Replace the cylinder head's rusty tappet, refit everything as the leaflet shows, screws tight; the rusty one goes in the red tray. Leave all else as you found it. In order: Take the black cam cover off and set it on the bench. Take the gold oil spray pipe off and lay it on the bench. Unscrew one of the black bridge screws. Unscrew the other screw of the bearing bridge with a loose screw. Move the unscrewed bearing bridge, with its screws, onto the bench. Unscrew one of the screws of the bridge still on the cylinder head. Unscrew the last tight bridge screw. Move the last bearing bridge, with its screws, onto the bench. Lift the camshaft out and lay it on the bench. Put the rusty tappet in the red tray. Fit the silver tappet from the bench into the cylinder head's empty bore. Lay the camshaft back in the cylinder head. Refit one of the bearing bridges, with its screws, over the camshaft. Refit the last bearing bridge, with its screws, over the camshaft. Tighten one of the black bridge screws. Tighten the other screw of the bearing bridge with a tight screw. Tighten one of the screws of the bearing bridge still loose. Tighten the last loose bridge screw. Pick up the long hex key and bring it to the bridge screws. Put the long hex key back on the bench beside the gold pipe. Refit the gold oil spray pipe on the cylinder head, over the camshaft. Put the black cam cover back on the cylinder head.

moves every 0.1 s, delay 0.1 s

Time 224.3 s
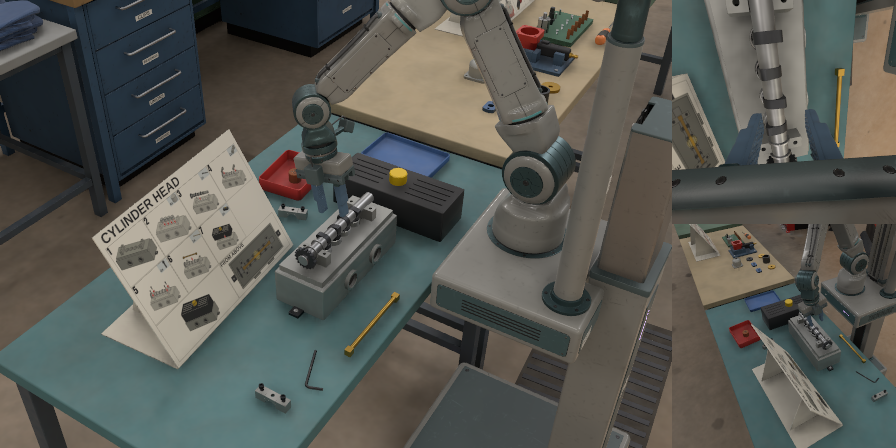C538 R502741571517598488581479445042e564630590

R488498461501500502540
R486503456501500502540
R485506451502500503538
R484510447502500504500
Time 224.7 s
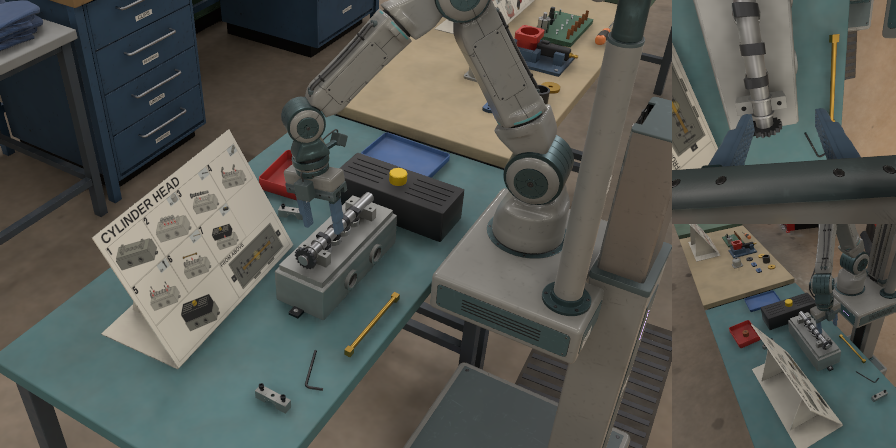C538 R496740554515598490581482445077e559631584

R483513445501500504500
R482516445501500503500
R482517445502500503500
R483519445502500504500
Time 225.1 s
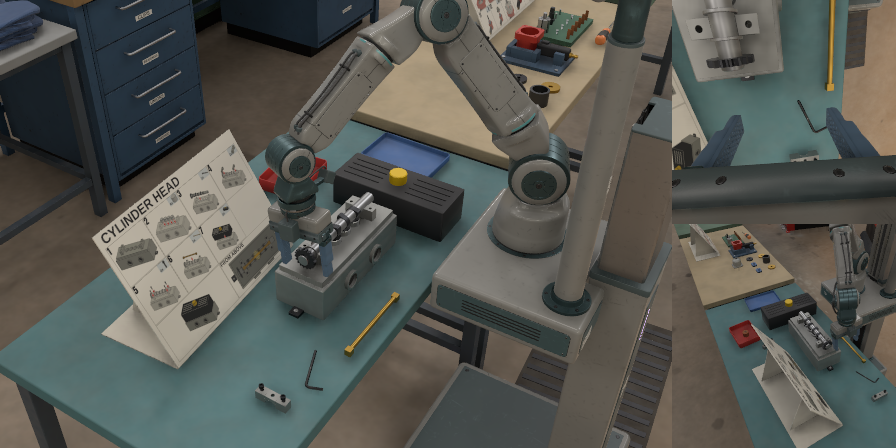C538 R488745531510599493582488444084e547637574

R484520446502500504500
R484522448502500504500
R484524451502500504500
R486525458501500503500
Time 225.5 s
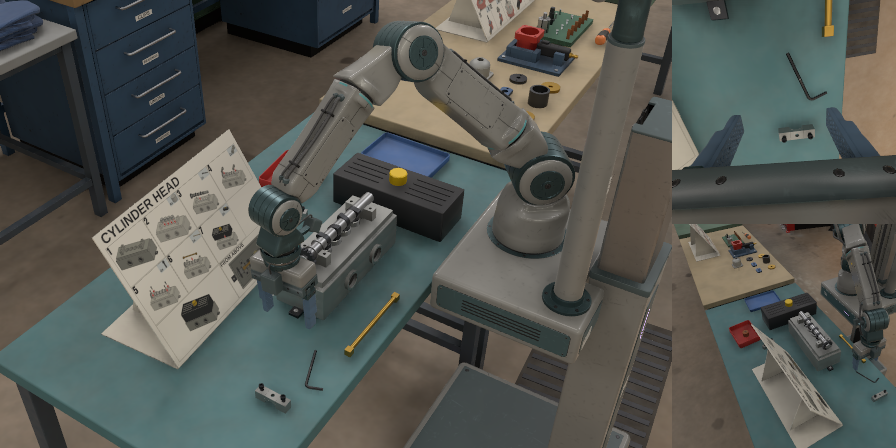C538 R480754507506600497583494444084e536648558

R489525466501500503500
R491526474501500503500
R494526481
R497523489501500502500
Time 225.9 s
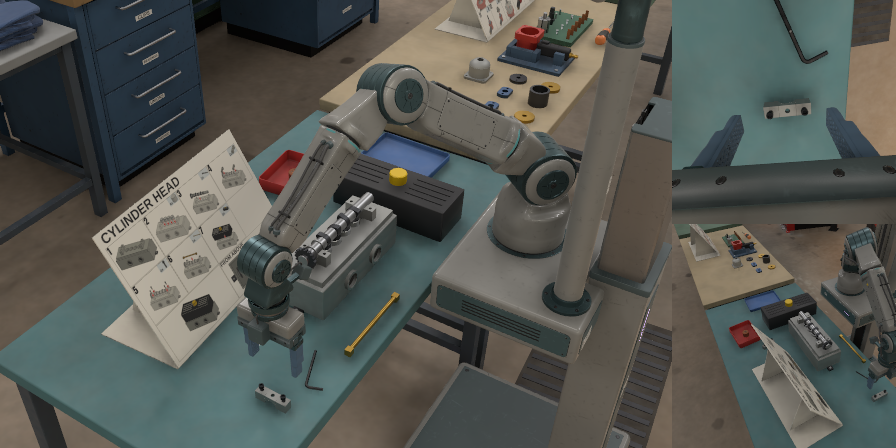C538 R474765490502600499583498444084e529660545

R499519495
R501510498
R501503500
hold
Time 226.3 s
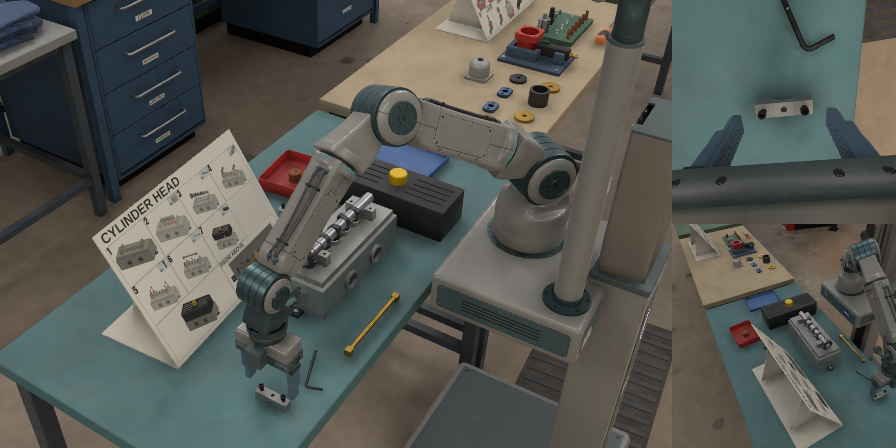C538 R472773487501600500583500444084e527666540

R502500500
R502501500
R502507500
R503514501
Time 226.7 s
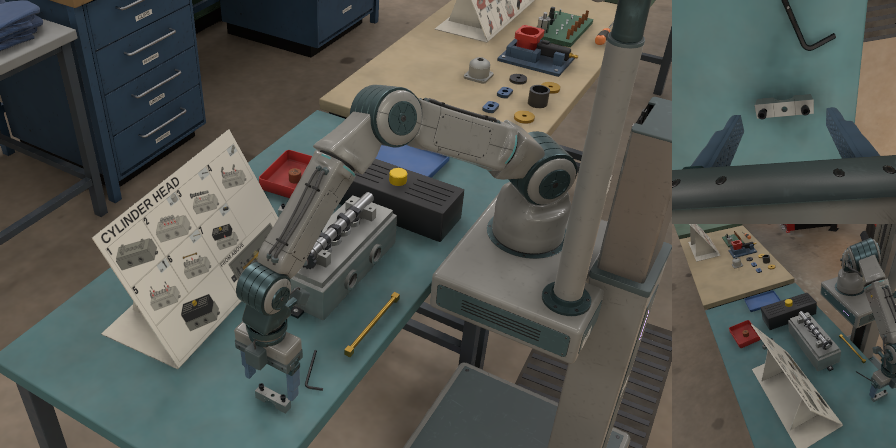C538 R472773487500600500583500444084e527666540

R502518500500499501500
R502518500
R502514500
R502510500
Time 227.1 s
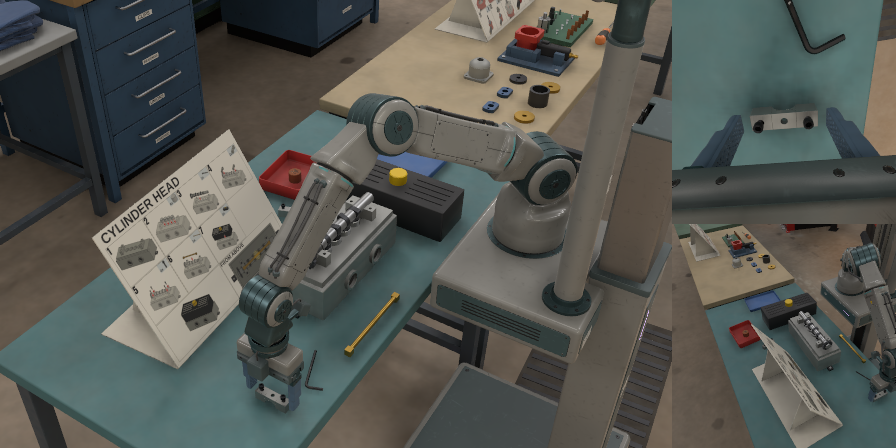C538 R473781487500600500583500445084e525669539

R502505500
hold
hold
R501500501500500500460
R501500501500500500460
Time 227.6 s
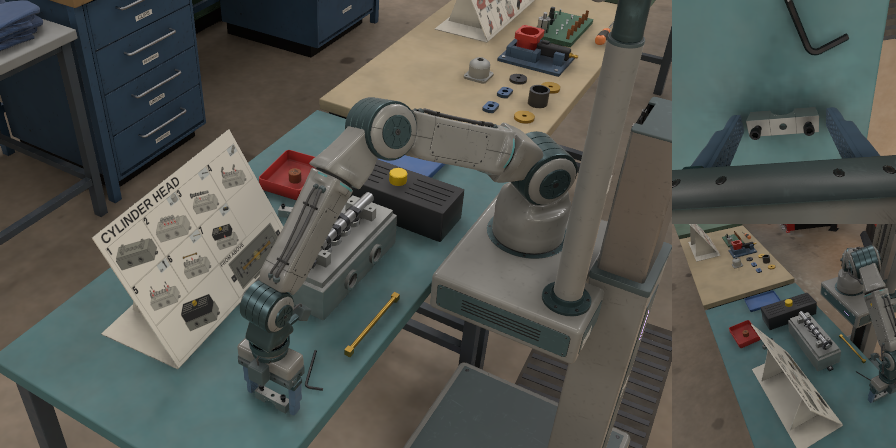C538 R473783487500600500583500445084e524671538

R502500501500500500460
R502500500500500500490
R502500500500500500490
R502500500500500500490
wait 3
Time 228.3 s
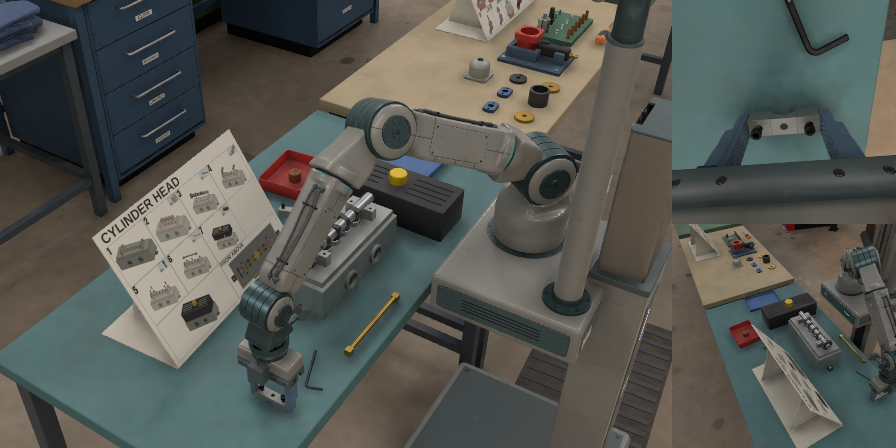C538 R473783487500600500583500445067e524671538

hold
R502490501
R502480503
R504473509
R506472516
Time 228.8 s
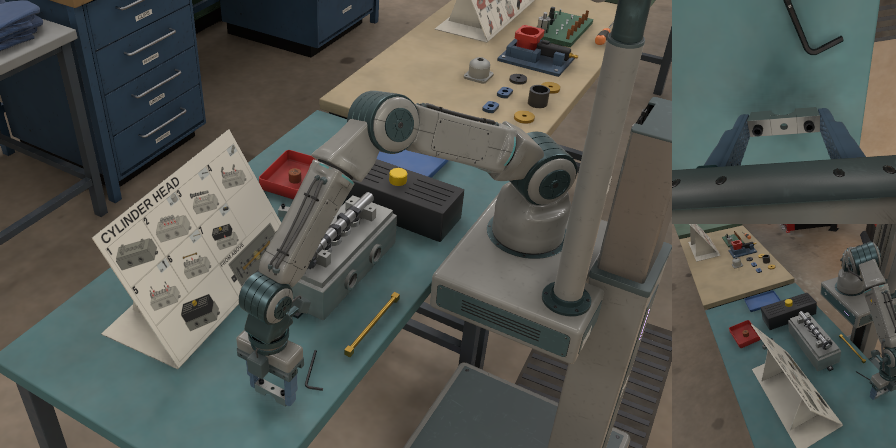C538 R473777488500600500583500445067e525668539

R508469525
R510468533
R512467541
R514468547
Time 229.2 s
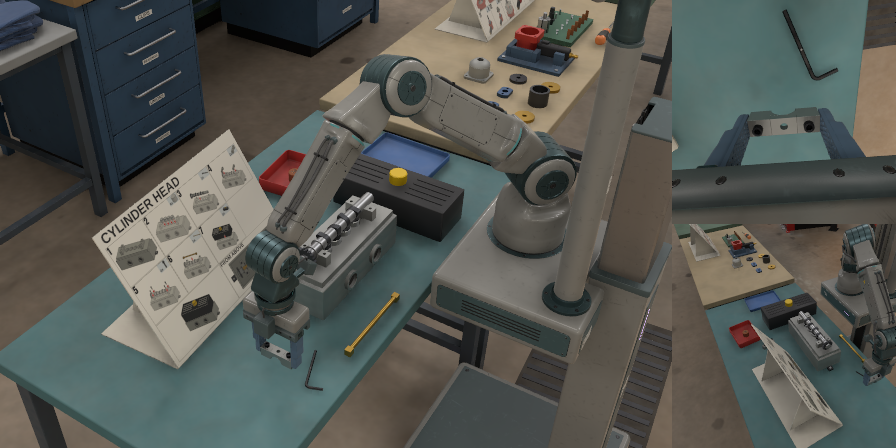C538 R476764500500600500583500445067e531656548

R515469550
R515470551
R515472551
R515474552
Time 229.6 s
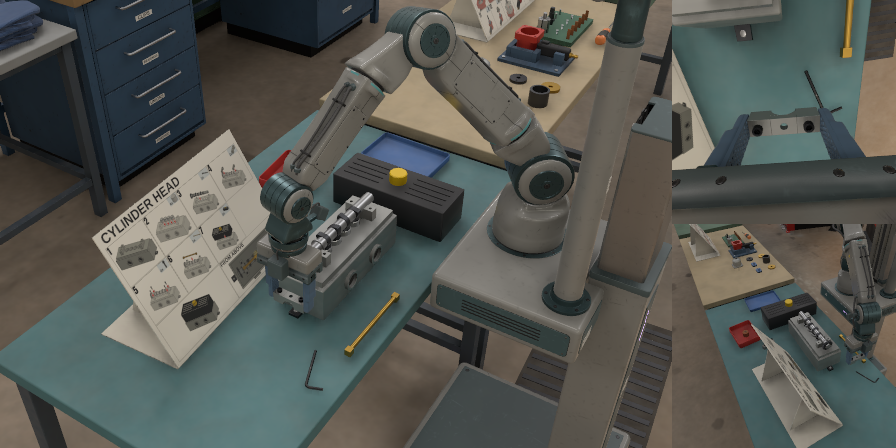C538 R482750522500600500583500445067e542641562

R515476552
R515480551500501500500
R514485546
R512491540
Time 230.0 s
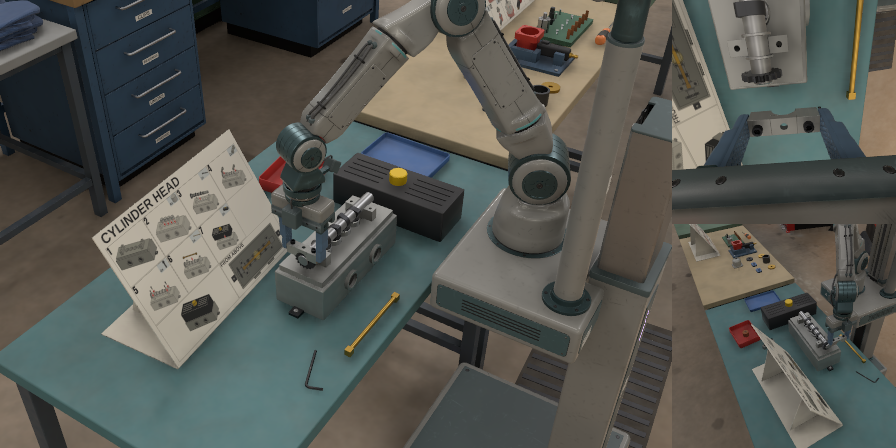C538 R488741544500600500583500444067e555632574

R510499533
R509506527
R506513519e489507512
R504518511
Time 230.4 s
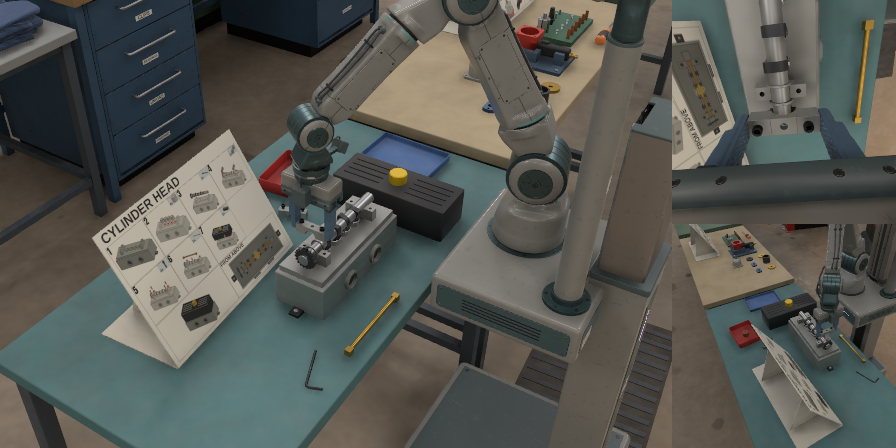C538 R492741557500600500583500444067e562629578

R503519505
R502516502
R502509500
hold
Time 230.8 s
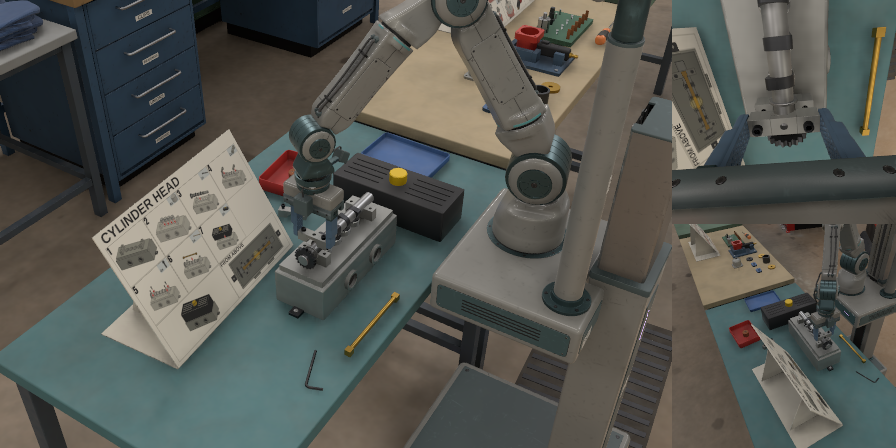C538 R492748559500600500583500444067e558631581

hold
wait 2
R501500501
R501501501501500500500
R502503501
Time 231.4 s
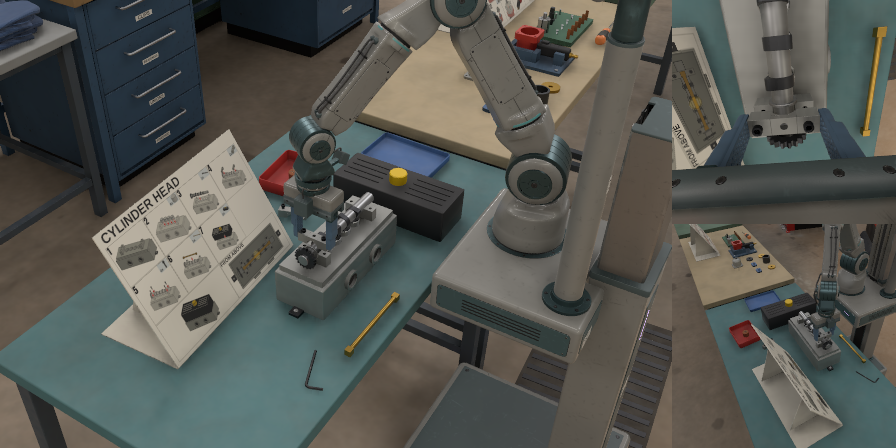C538 R492748559500600500583500444067e558631581

R502505500501500500500
R502506500
R502506500
R502506501
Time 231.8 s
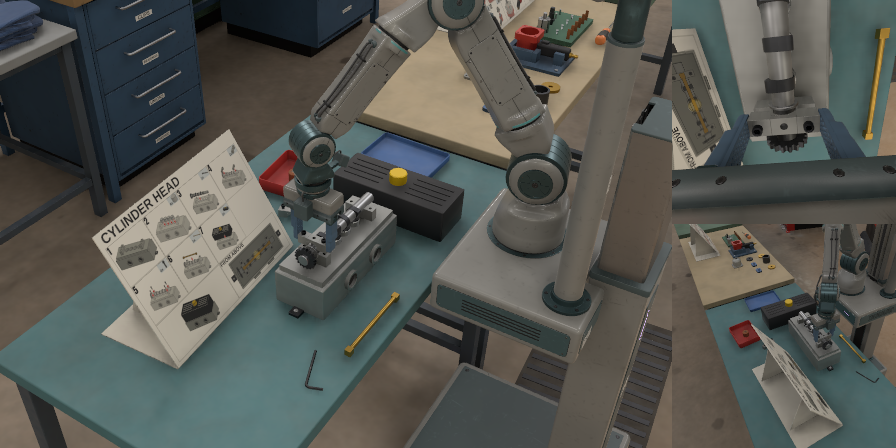C538 R492750559500600501583501444067e556632580

R502506501
R501505500
R501504500
R502500501
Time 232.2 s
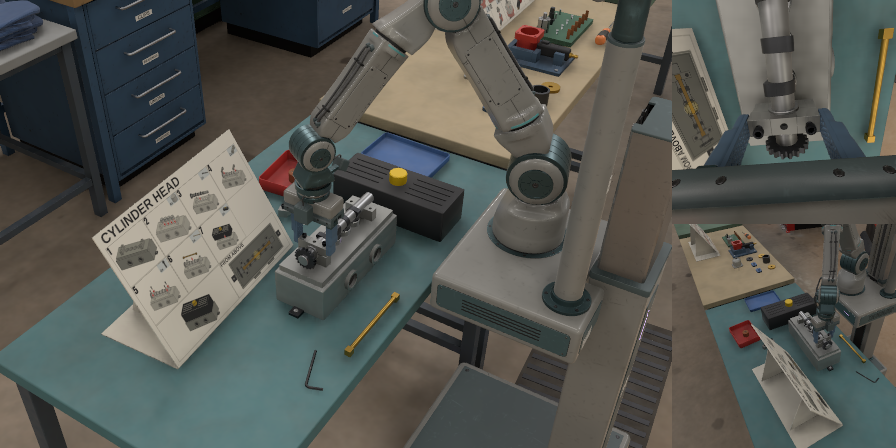C538 R492752559500600501583500444067e555633581

hold
hold
hold
hold
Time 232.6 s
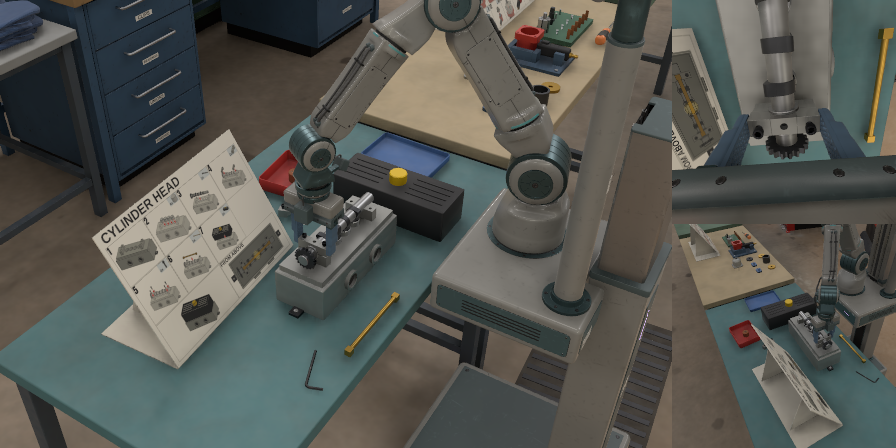C538 R492752559500600501583501444067e555632581

hold
R501500500500500500517
hold
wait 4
R502489501
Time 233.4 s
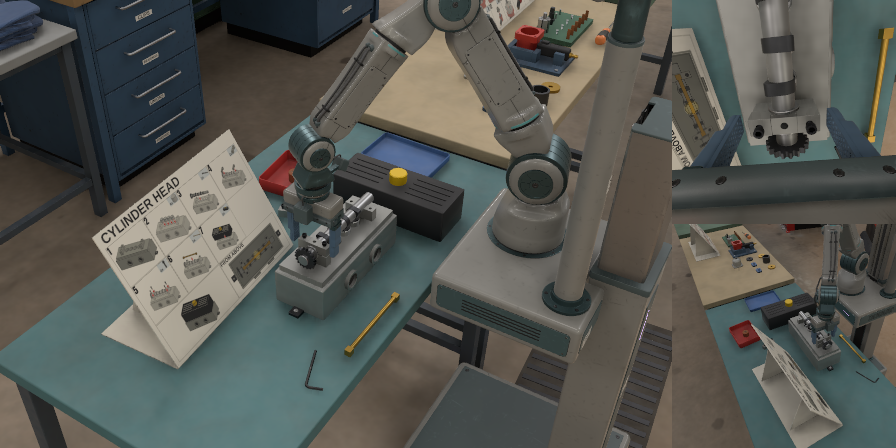C538 R492752559500600501583500444084e555633581

R502479502500499500500
R504476506500498500500
R506478512500498500500
R508483521500497500500
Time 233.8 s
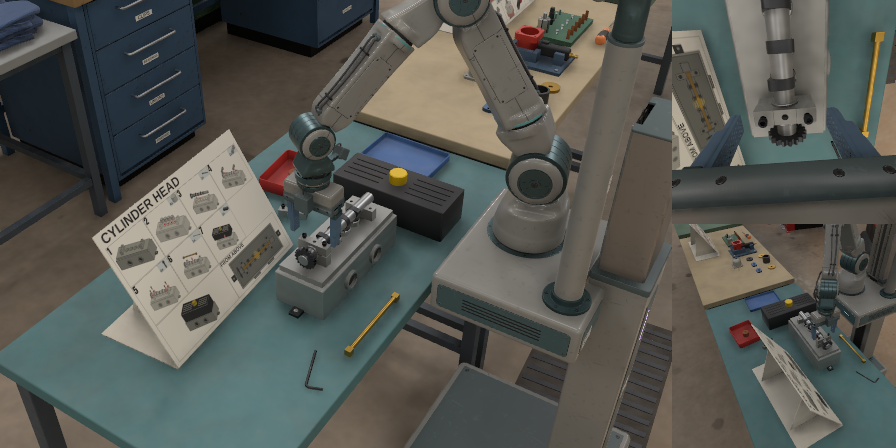C538 R492745560500600501584500445084e560630581

R511488528499496500500
R512494536499496500500
R512499541500496500500
R509504543500495500500
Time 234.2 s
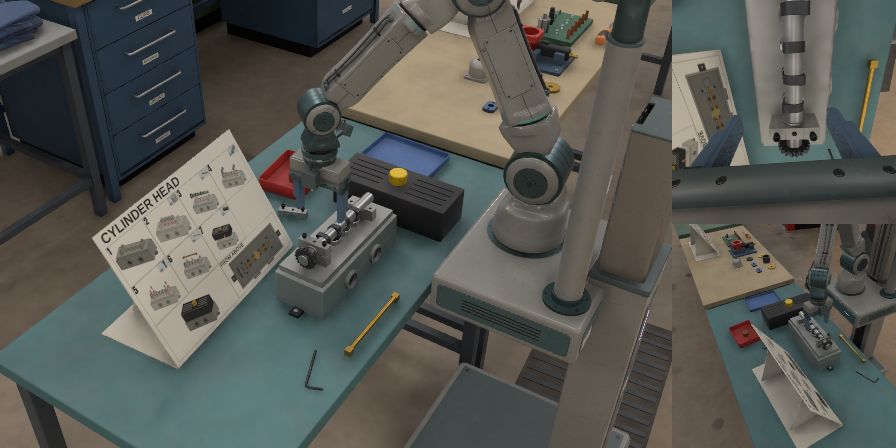C538 R496739572500600501586500449084e568626584

R506507542500495500500
R503509540500496500500
R499510538500496500500
R495511538500496500500
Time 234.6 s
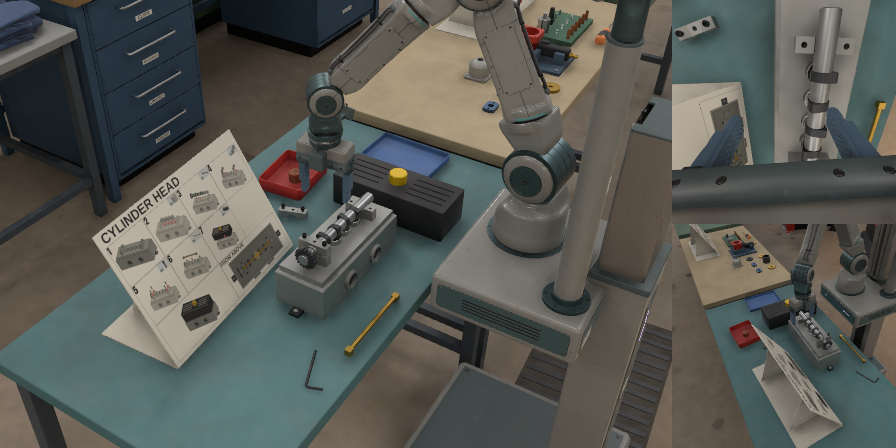C538 R498742590500600500590500456084e569627590

R491513537500495500500
R486516537500495501500
R482518538500495501500
R480522536500495500500
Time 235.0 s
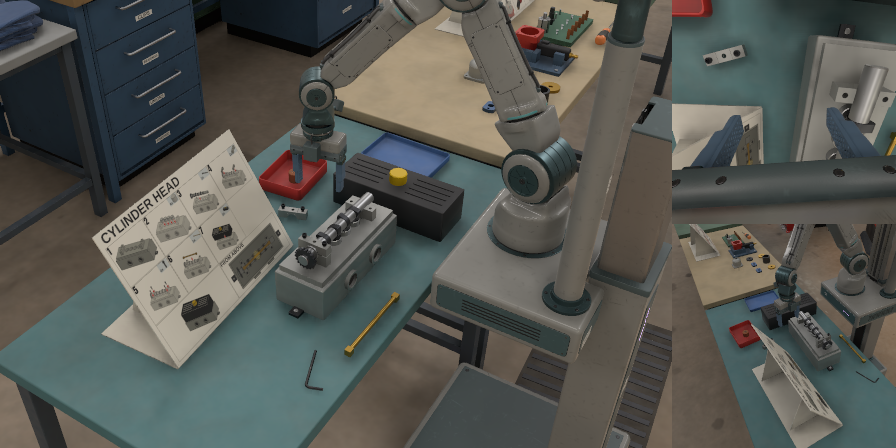C538 R494748606500600500593500462084e564632600

R479525534500495500500
R480527528501496501500
R483528522501496501500
R487529515500496501500
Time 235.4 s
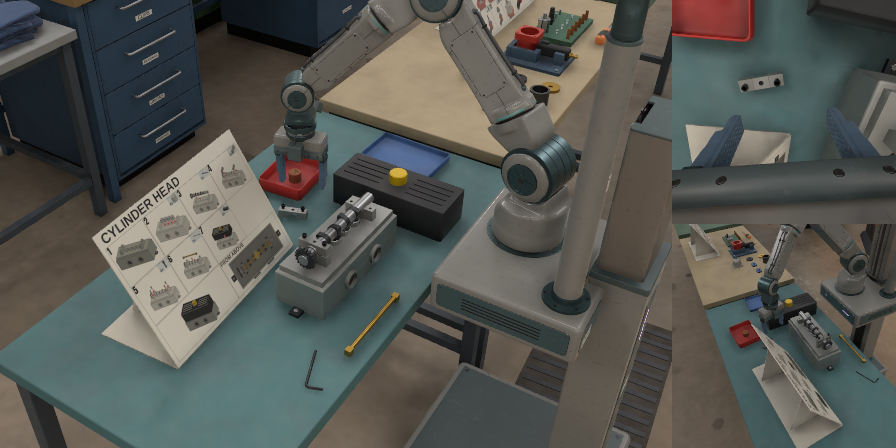C538 R484758621501600500595499469084e555643611

R491529509500496501500
R495525502501497501500
R498520501501498501500
R501511501
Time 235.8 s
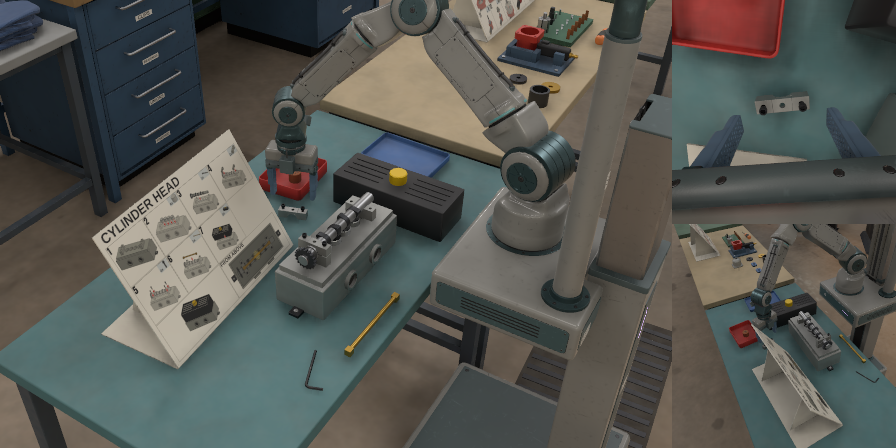C538 R479770626500600500597500475084e547652616

hold
R502500499
hold
hold
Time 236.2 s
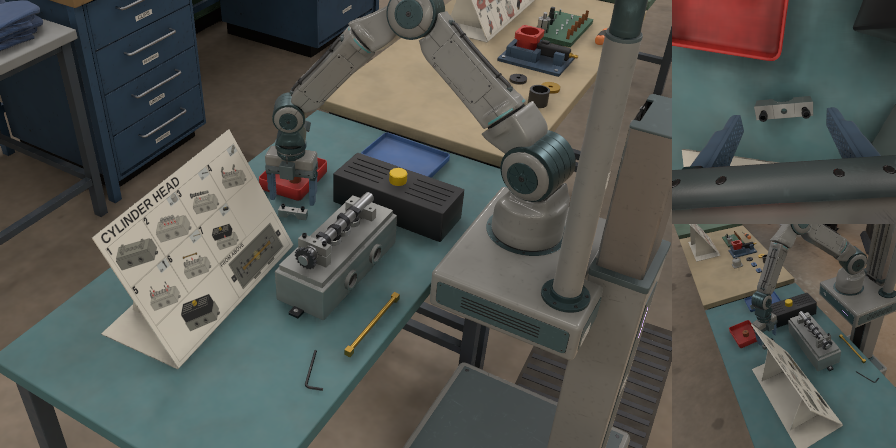C538 R479773627500600500597500475084e546654616

hold
R501507499
R501514499
R500518499
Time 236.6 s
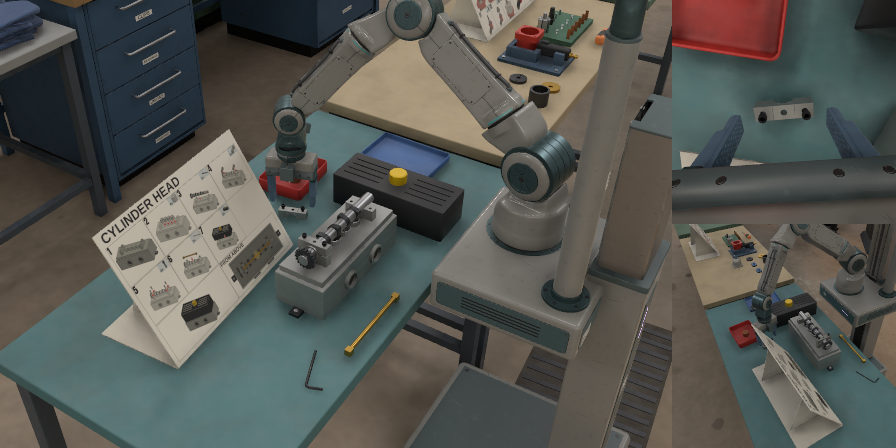C538 R479775626500600500597500475084e546654616

R501518499
R502515499
R501510499
R501505500
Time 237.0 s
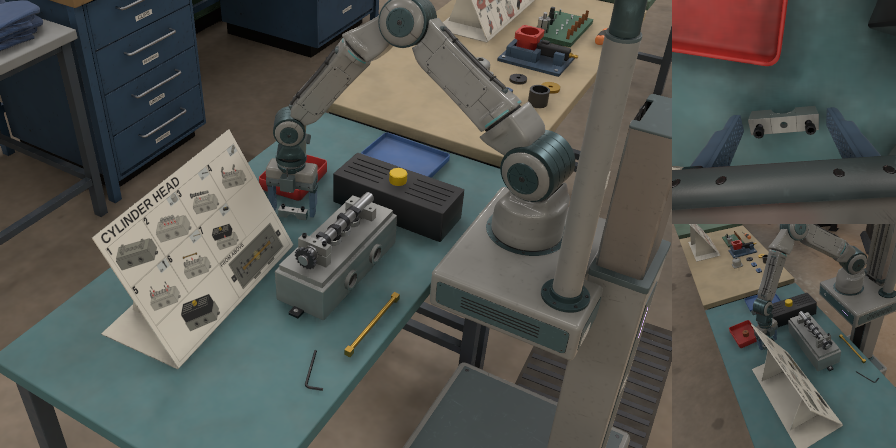C538 R479782626500600500597500475084e543659617

R501502500
hold
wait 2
R502500499500499500460
R502500499500499500460
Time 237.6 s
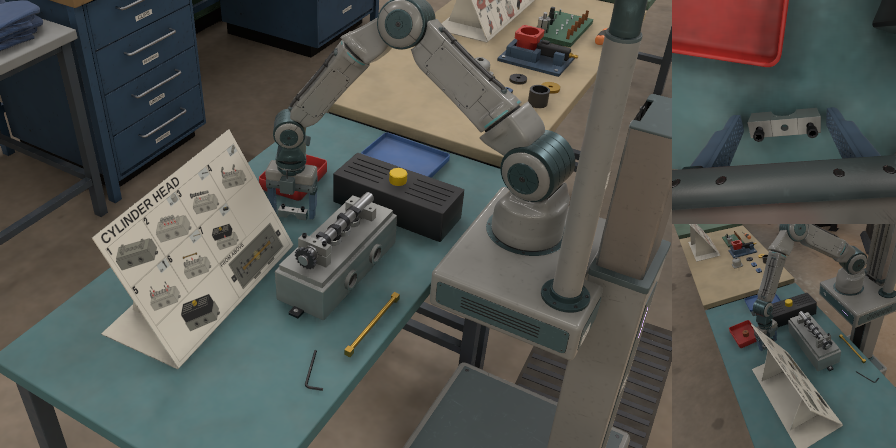C538 R479783626500600500597500475084e542659618

R501500500500500500460
R501500500500500500490
R501500500500500500490
R501500499500500500490
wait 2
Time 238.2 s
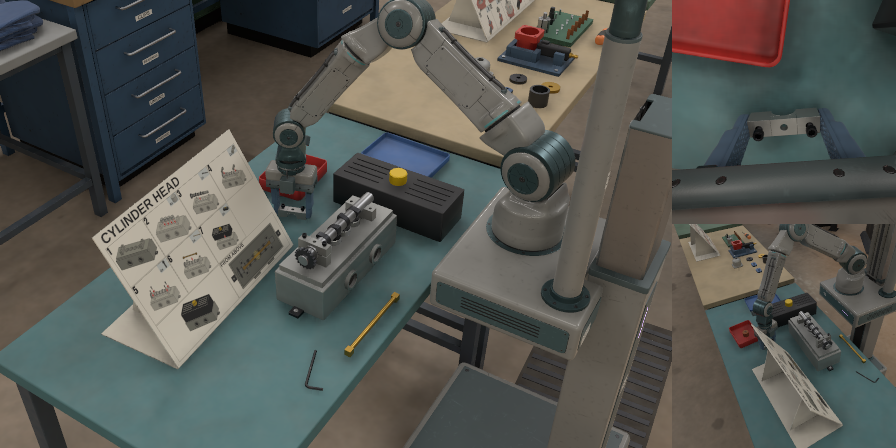C538 R479783626500600500597500476067e542659618

hold
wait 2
R502490500500501500500
R503479499500502500500
R506470496500503501500
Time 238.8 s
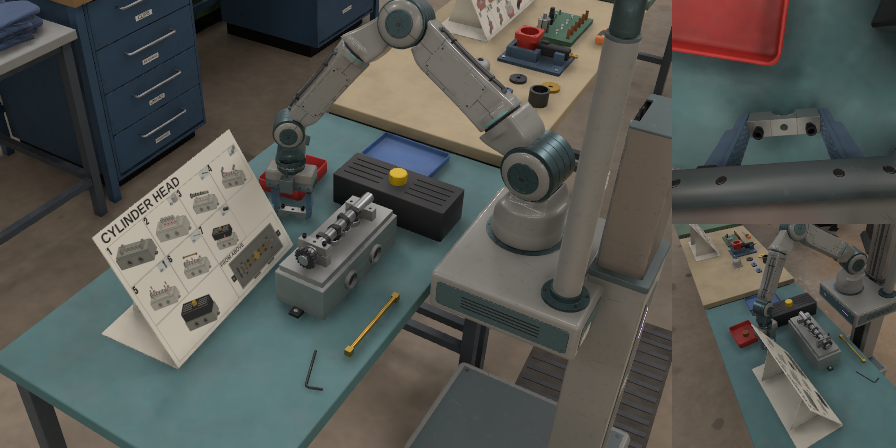C538 R479781626500600500597500475067e543658617

R511465492500505500500
R517463488500506500500
R522463484500507500500
R529463478500507500500
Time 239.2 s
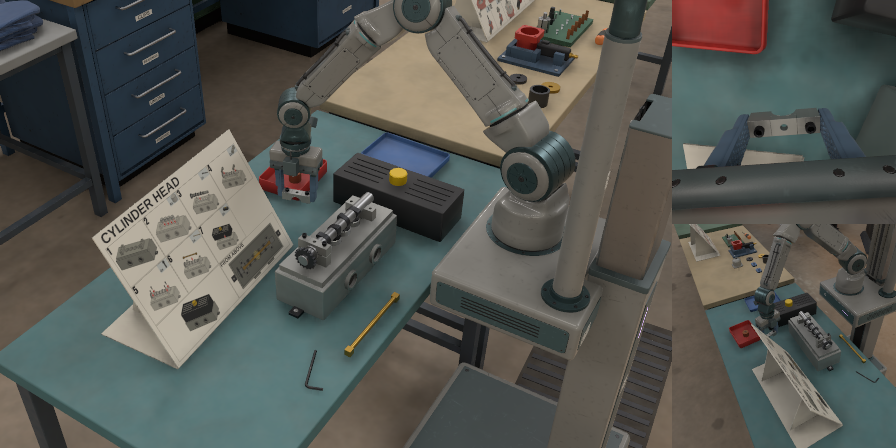C538 R483767623499600500595501469067e551647613

R534464473500508499500
R539465471499508499500
R540468470499508500500
R539473471500508500500
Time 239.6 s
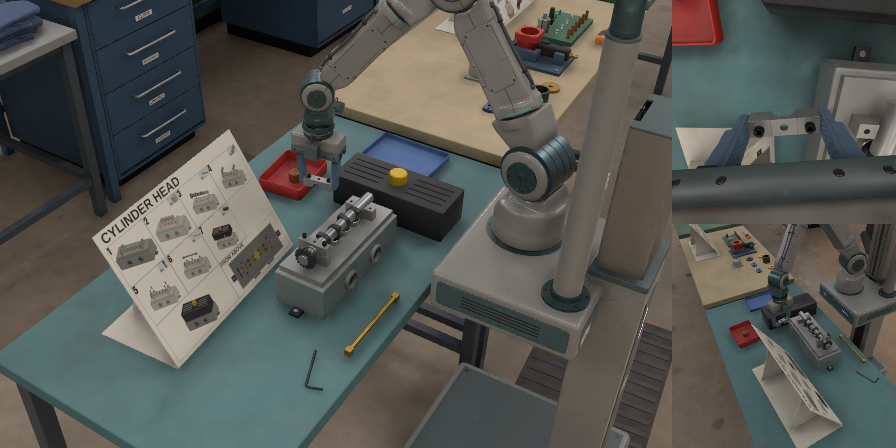C538 R497751613500600500591500458067e565633601

R537479472500507499500
R532487475499506499500
R526496480499505500500
R519507488499504500500
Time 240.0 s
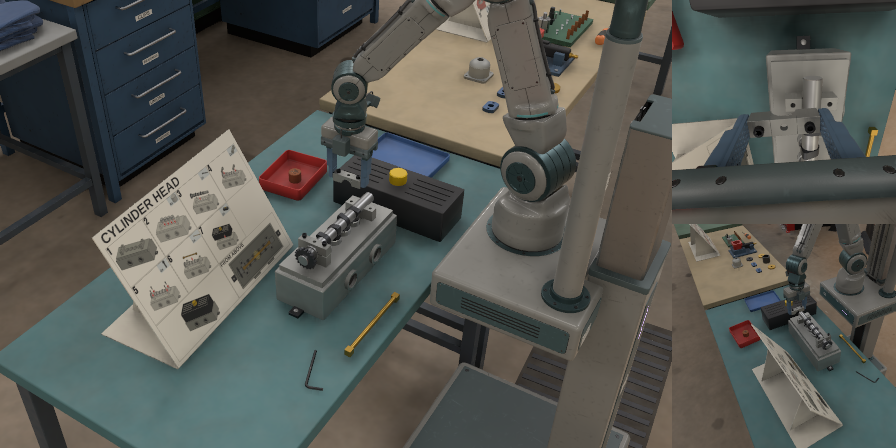C538 R512741600500600501585501448067e580623588

R512515495499503500500
R507518501499502499500
R503516503
R502509501
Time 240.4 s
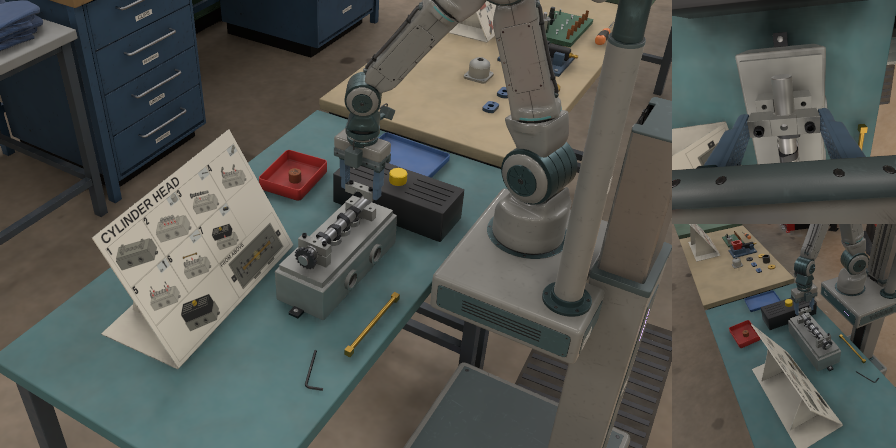C538 R517746596500600500583500444067e580623587

hold
hold
hold
hold
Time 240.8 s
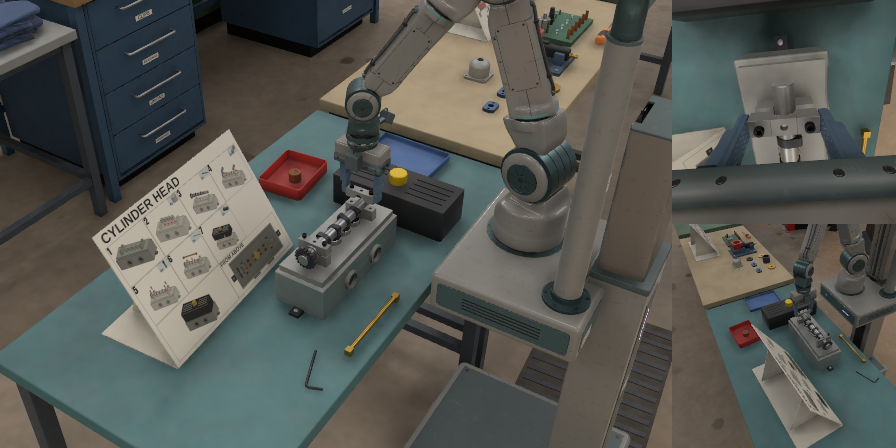C538 R518749597500600500583500444067e578624588

R501500500
hold
hold
hold
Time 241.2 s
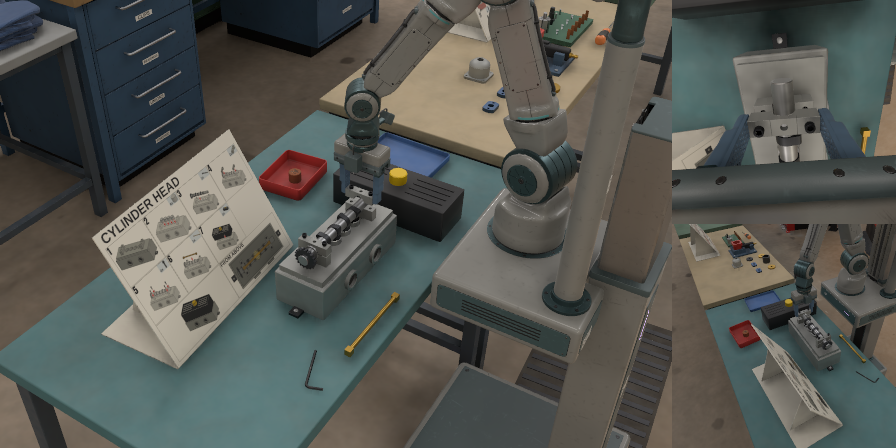C538 R517749596500600500583500444067e578624588

hold
R502501501
R502502501501500500500
R502503501
R502504500
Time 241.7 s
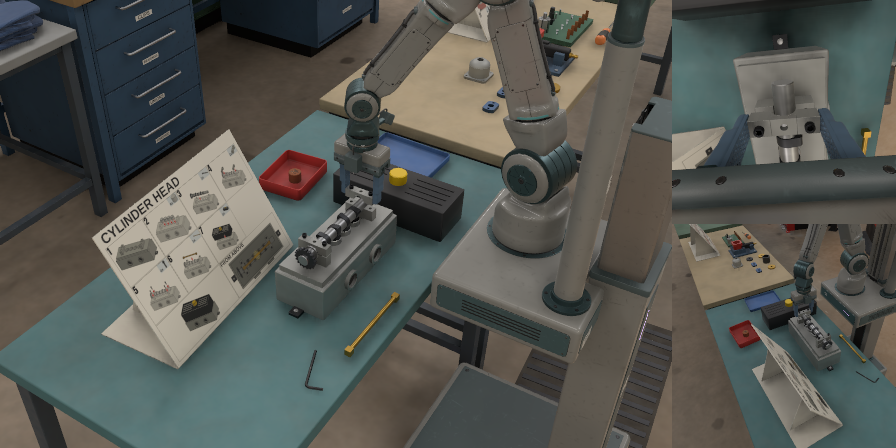C538 R517749596500600500583500444067e578624589

R502506500
R502506500
R501505500
R501505500
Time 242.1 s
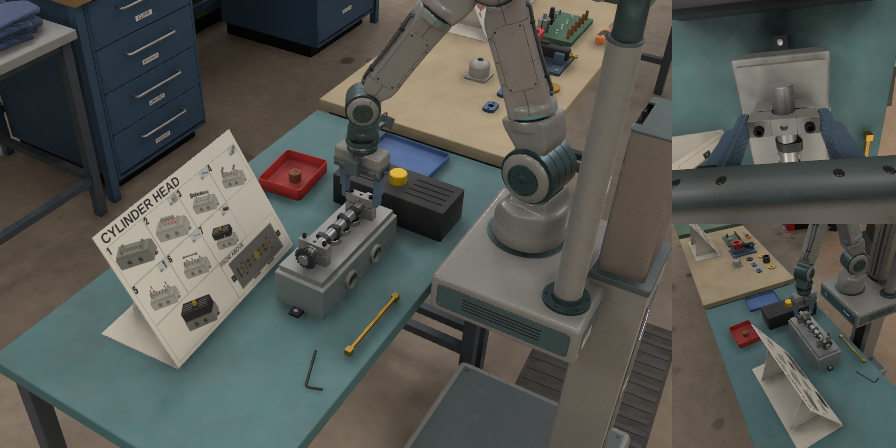C538 R518751596501600501583500444067e576625590

R502506501
R502506501
R502500501
hold
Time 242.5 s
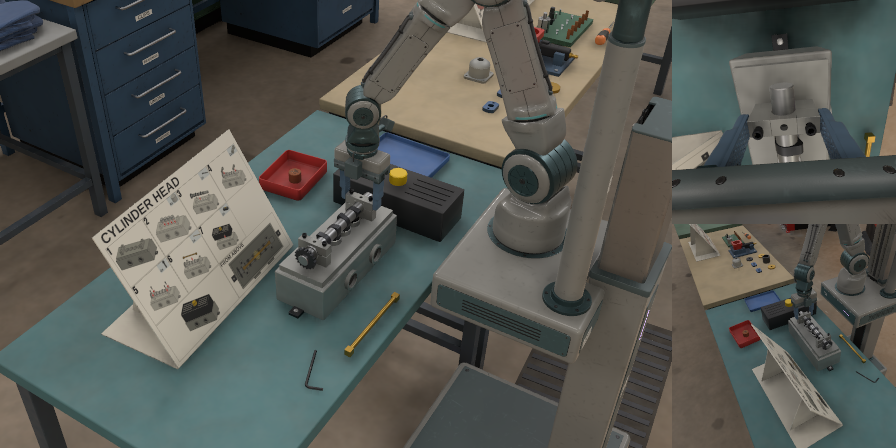C538 R517753596500600501583500444067e575625590

hold
hold
hold
hold
R501500501500500500517
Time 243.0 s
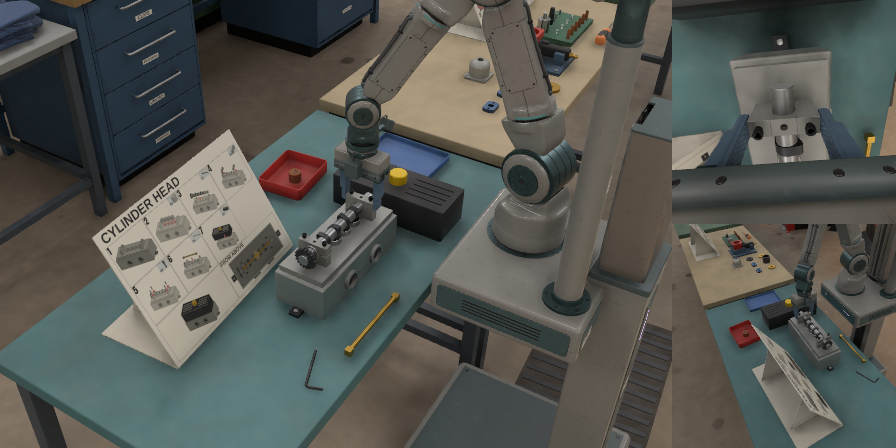C538 R518753596500600501583500444067e575625590

hold
hold
R502500500
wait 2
R502498500
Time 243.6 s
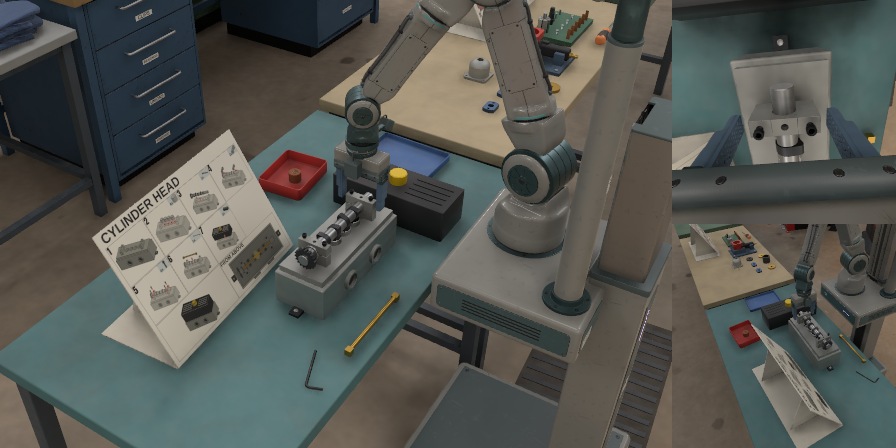C538 R517752596501600501583500444084e575625590

R502490500500499500500
R502481500500496500500
R503478500500485500500
R505480499500472500500
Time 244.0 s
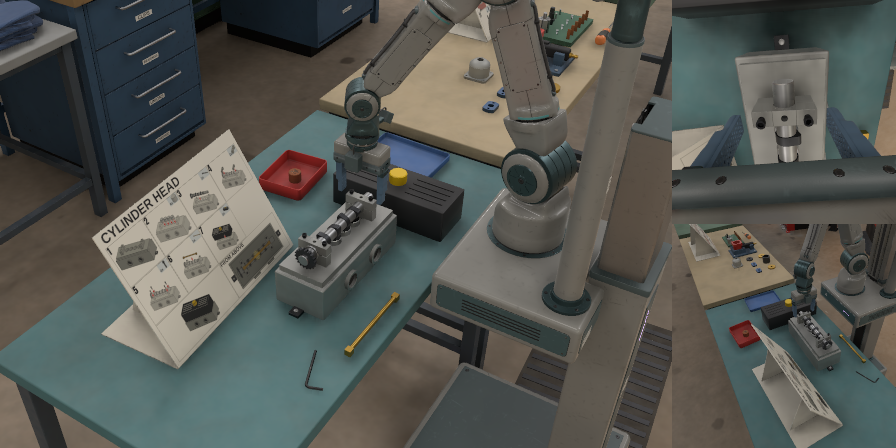C538 R518747596501600501586500449084e578624588

R507485497499461500500
R508490496499455500460
R509496495500452500460
R509500494500451500460
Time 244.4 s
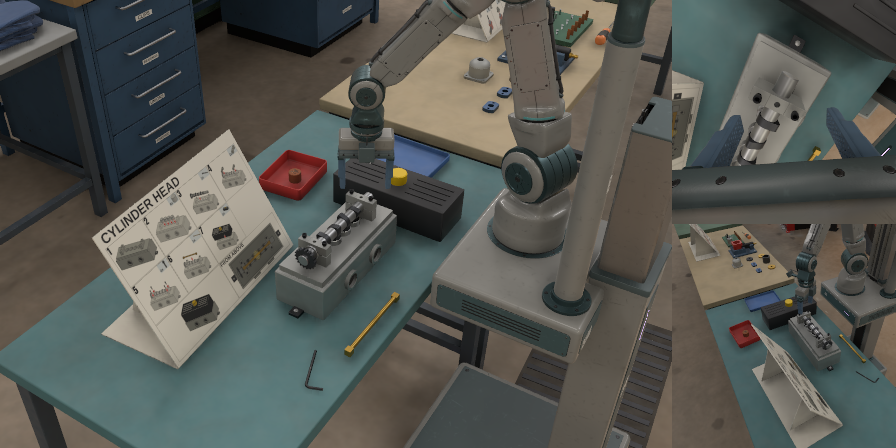C538 R520741595500600501600500506070e585621585

R508504495499452500467
R507506498499454500500
R505506499500459500500
R503505499500466500500
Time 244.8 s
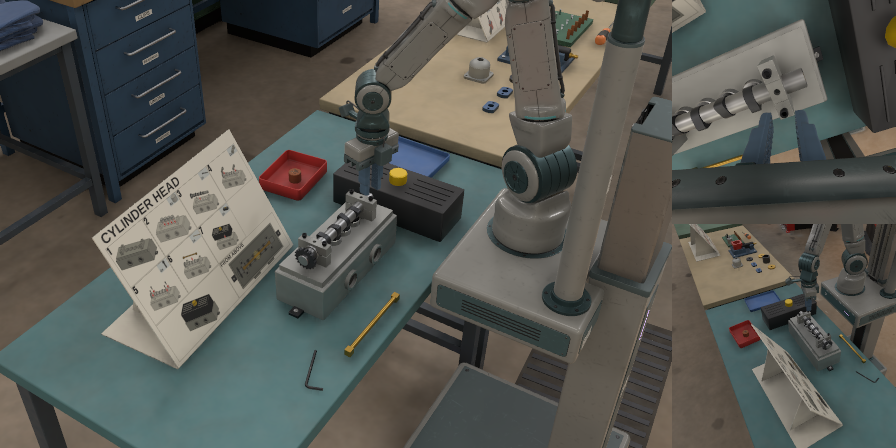C538 R522743593500600500572500570022e587621586

R502503499500473500500
R502502501499480501500
R503501501499489501500
hold
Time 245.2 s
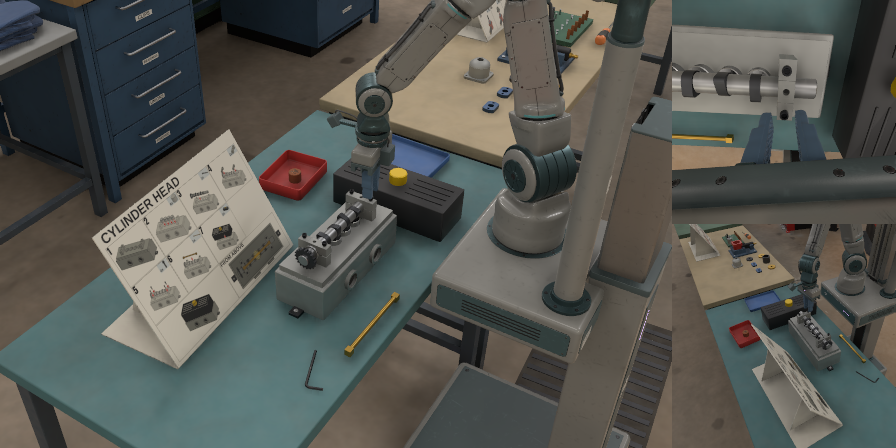C538 R522744593500600500541500591022e586622589

R502500500
hold
hold
R502504500
